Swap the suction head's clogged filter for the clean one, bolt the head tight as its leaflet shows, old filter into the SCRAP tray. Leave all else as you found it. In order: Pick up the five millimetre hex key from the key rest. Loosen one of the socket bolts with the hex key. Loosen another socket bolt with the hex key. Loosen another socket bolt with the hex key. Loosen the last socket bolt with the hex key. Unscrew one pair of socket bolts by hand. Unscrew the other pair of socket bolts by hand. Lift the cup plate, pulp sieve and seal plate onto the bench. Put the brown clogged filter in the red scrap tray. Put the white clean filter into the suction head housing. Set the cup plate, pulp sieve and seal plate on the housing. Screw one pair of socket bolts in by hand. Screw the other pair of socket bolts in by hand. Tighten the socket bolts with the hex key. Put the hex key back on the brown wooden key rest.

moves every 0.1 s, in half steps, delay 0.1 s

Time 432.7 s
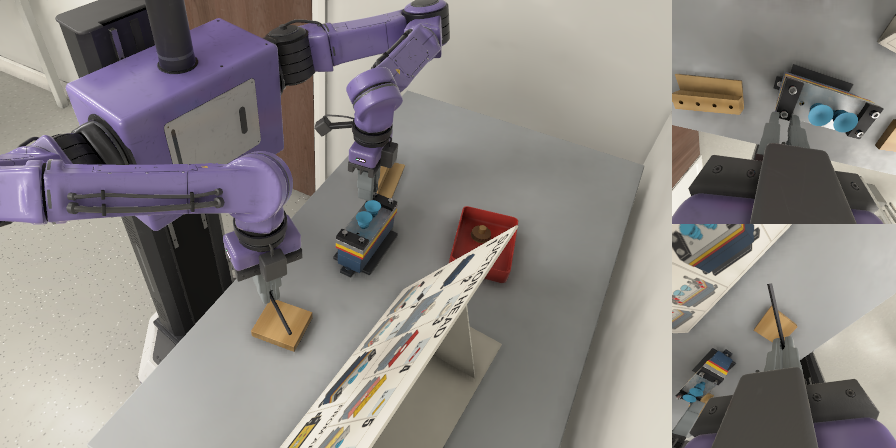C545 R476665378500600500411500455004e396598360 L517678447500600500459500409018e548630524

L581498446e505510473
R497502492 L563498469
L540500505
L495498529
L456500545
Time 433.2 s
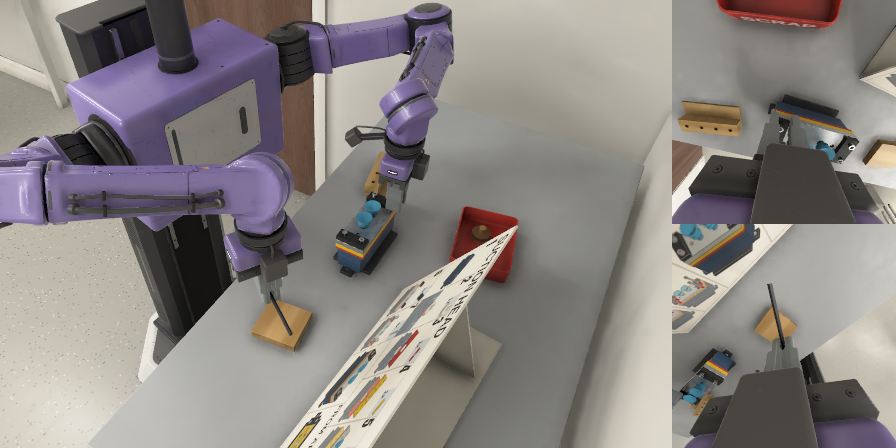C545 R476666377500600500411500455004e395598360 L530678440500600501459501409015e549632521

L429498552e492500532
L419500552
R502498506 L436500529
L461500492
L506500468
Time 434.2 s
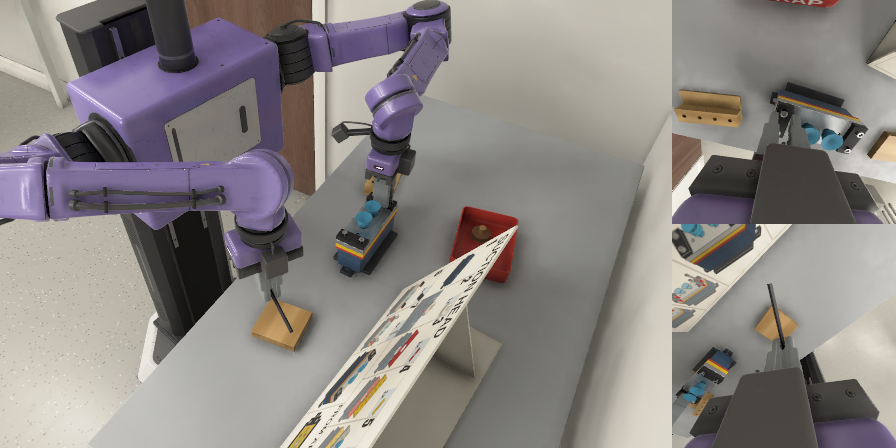C545 R477665378500600500411500454004e396598360 L526678442499600501459501409018e549631521

L496500531
L459500546
R501498504 L429498552
L416498555e493494528
L427496545e496496514
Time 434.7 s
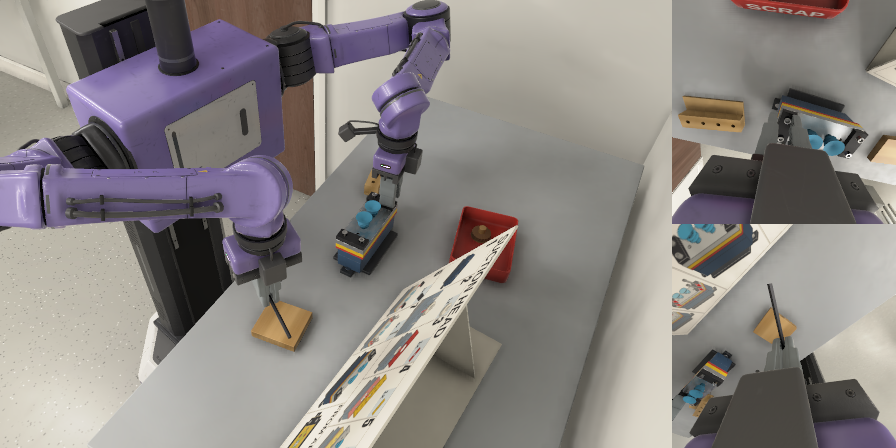C545 R476666376499600501411500455004e395598360 L526678444501600500459500409019e548631526

L450492522
L469494509
L484494503
hold
hold
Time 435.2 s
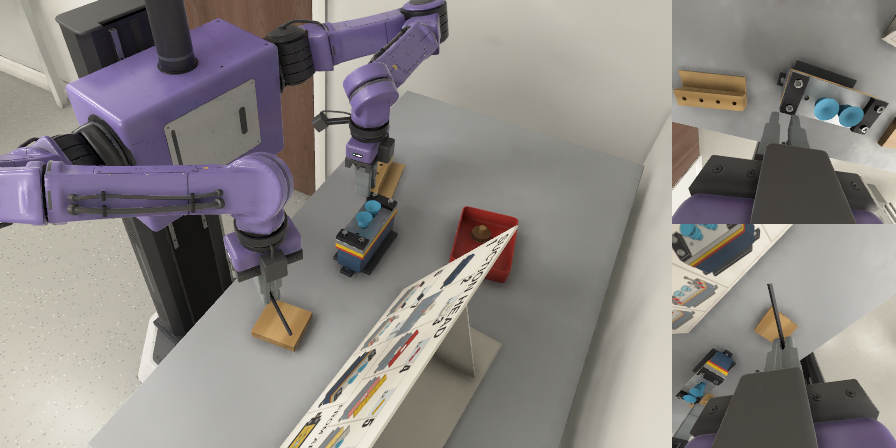C545 R476665378500600500411500455004e396598360 L516677450501600499459500409015e548630527

hold
hold
R498498501 L500490500
R501500502 L503480503
R509500514500498500500 L514466516
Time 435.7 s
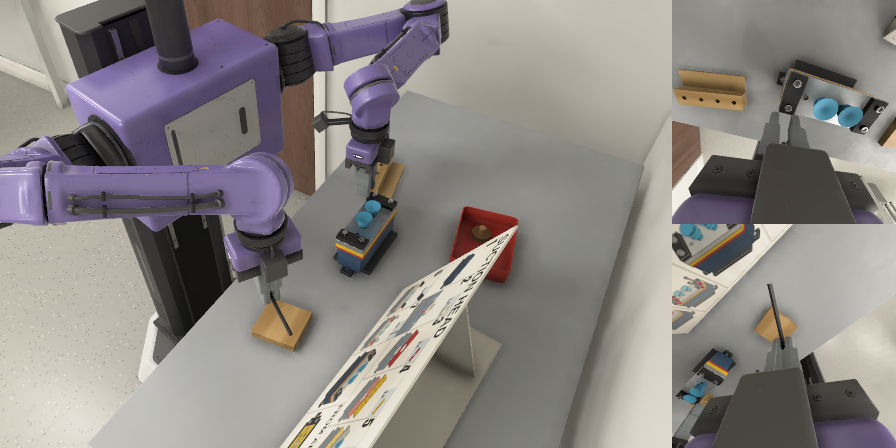C545 R476666377500600500411500455004e396598360 L516677449500600500459500409015e548630526

R523500530500494500500 L532460536
R545500561500490500500 L553464562
R565500588500486500500 L571474583
R578500606500482500500 L582482596
R585502614499480498500 L586484601
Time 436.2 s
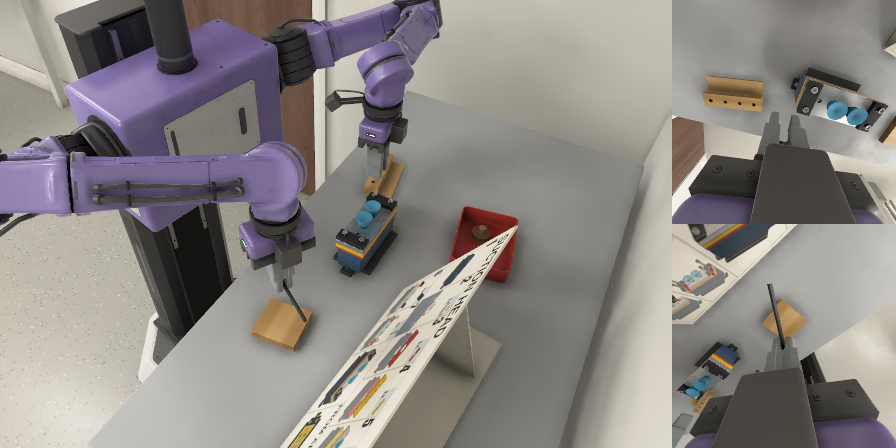C545 R482666385499600500413499451004e404596362 L523670457500600500459500409015e544629538

R585502614501480497500 L587484603
R585502614501480497500 L587484603
R581502611501480497500e602498562 L586484601
R576502603501482497500 L581486597
R557504578501486497500 L566490581
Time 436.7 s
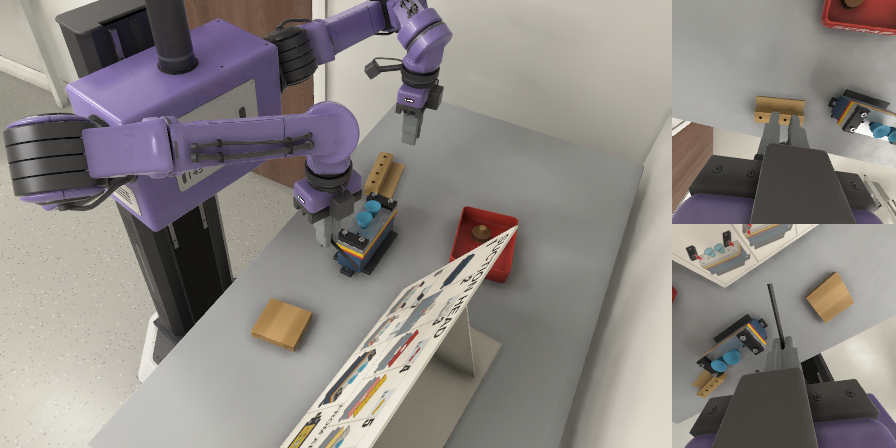C545 R500666408499600500421499439004e427595372 L541667478500600499459499409015e532637558

R537506551 L548492559
R516508522 L528496532
R505510507500498500500 L513496512
R500508500
R500506500 L500500500
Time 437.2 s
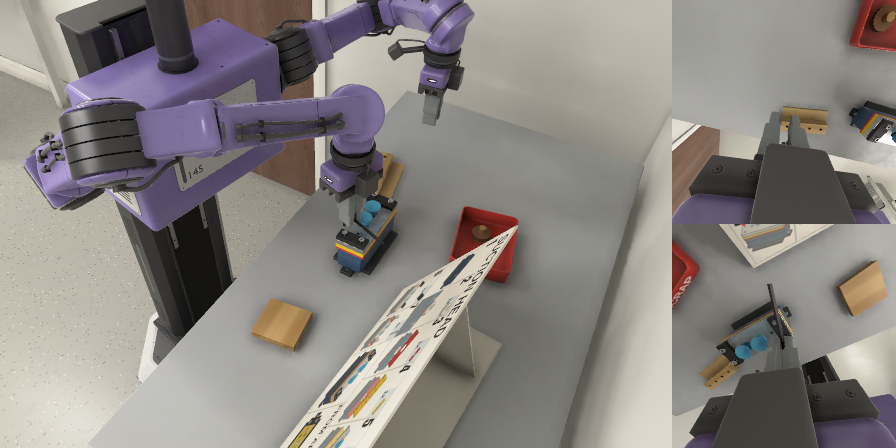C545 R507667419500600500425500434004e436596378 L551665490500600500459500409015e527641564

hold
hold
hold
R499502498499506498500
R500504500499512498500
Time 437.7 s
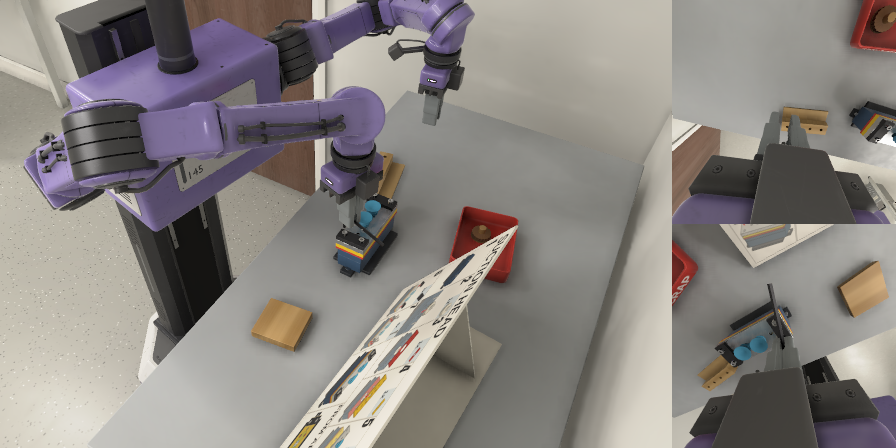C545 R508668419500600500425500434004e437596379 L551665490500600500459500409015e527641564

R502510499499512498500
R500516500502508499500
R499520498
R499518498
R499514498
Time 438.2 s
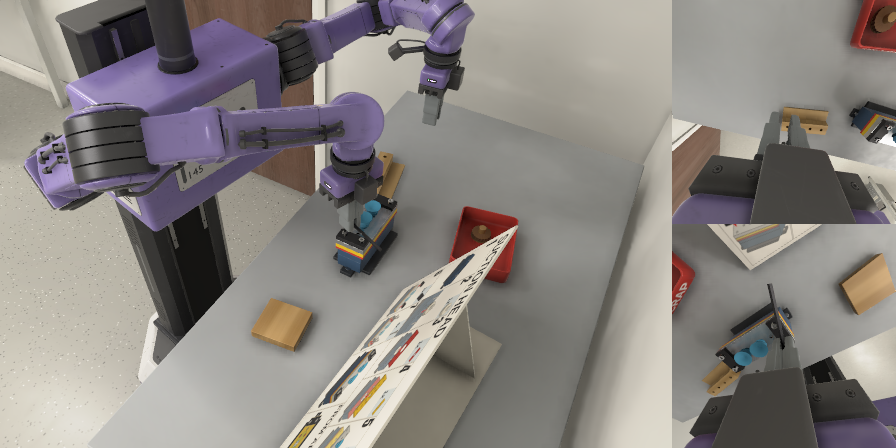C545 R508671419500600500421501438004e437597378 L551665490500600500459500409015e527641564

R500510500
hold
hold
hold
R497502499500520500500
R497502497500542500500
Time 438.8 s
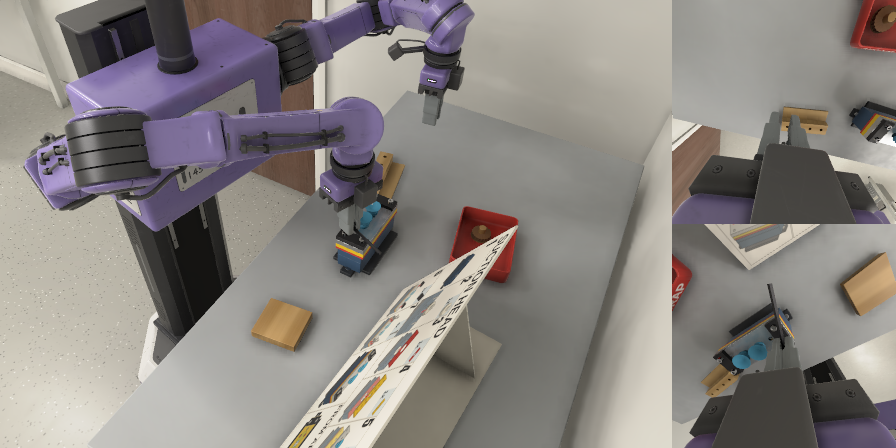C545 R508672419500600501421501439004e437597377 L551665490500600500459500409015e527641564

R492502496500574500500
R490502497500598500500e490486508
R489502498500614500500e489482510
R489502500501616502500e489482512
R489502500501598502500
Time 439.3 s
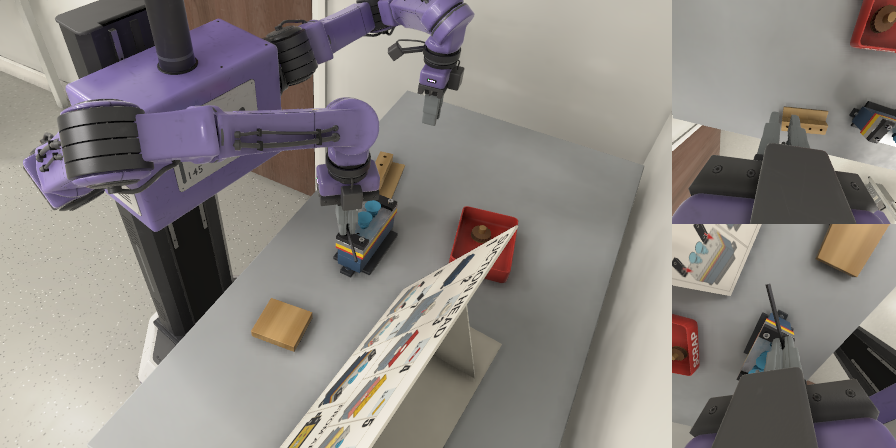C545 R506672419501600500400501492005e436595378 L551665490500600500459500409015e527641564

R494502500501574502500
R504500499500472500500
hold
hold
R502500499
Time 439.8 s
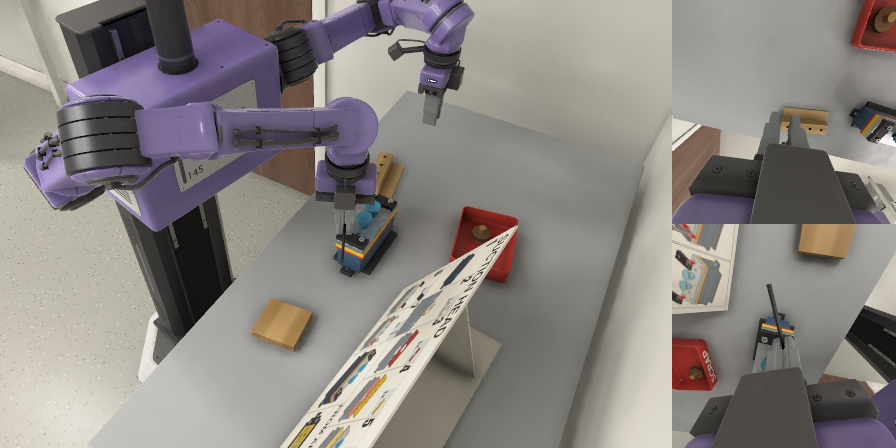C545 R506672419500600500400500504005e435595379 L551665490500600500459500409015e527641564

hold
R500496500
R500488500
R506478506499502498500
R517468517499508498500
R537468540500518500500
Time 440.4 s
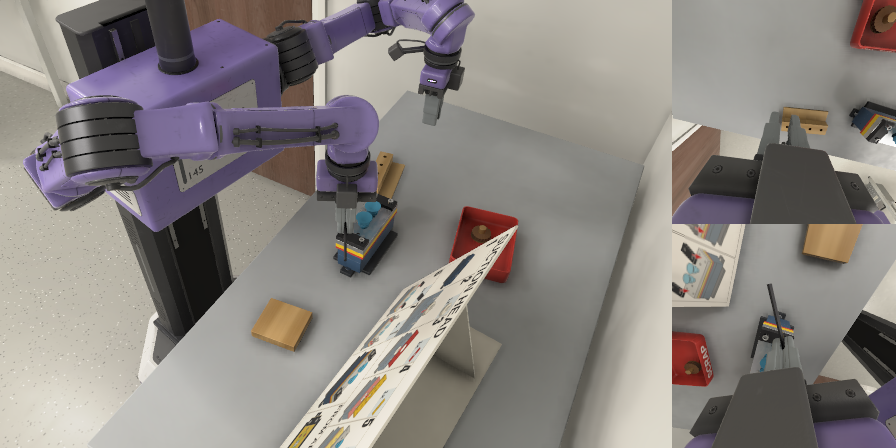C545 R506671419501600500400501502004e435595379 L551665490500600500459500409015e527641564

R563476565500530500500
R583488585500538500500e575512586
R593496595500544500500e579522599
R580502584501538497500e568524593
R560506562501528497500e549526568
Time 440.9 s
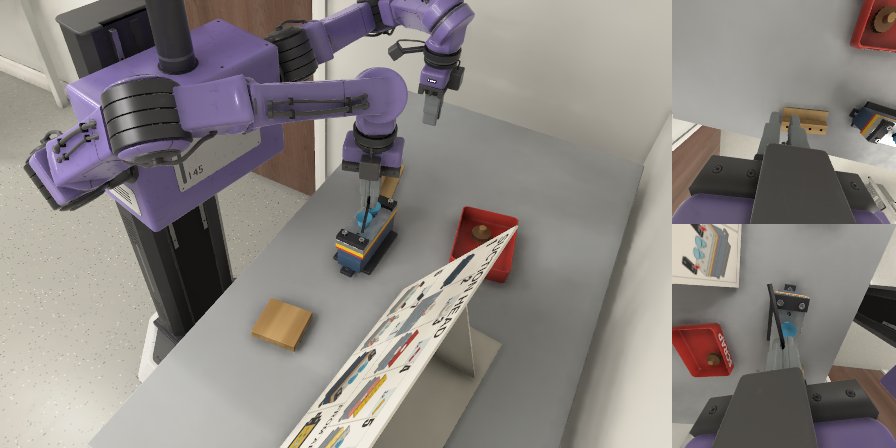C545 R516666429500600500402500519004e446595392 L551665490500600500459500409015e527641564

R533510535501518497500
R516510516
R506508504
hold
hold
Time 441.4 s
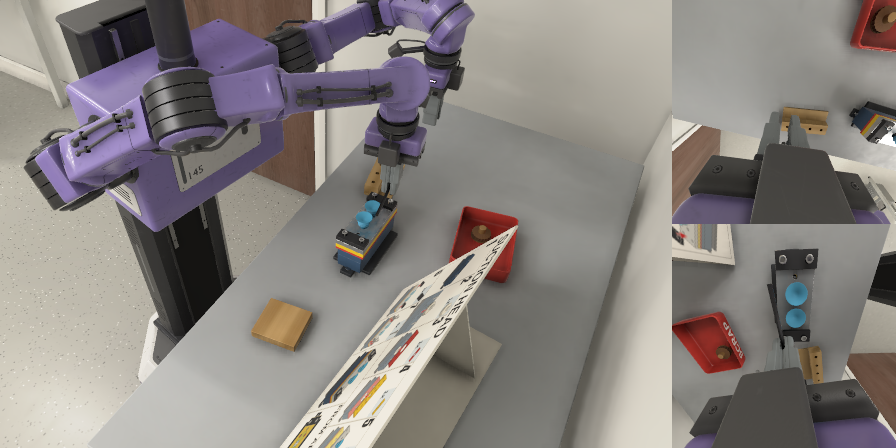C545 R526668440501600500407501536004e453599401 L551665490500600500459500409015e527641564

hold
hold
R499502498500494500500
R501506497501490502500
R501512497
R502518499
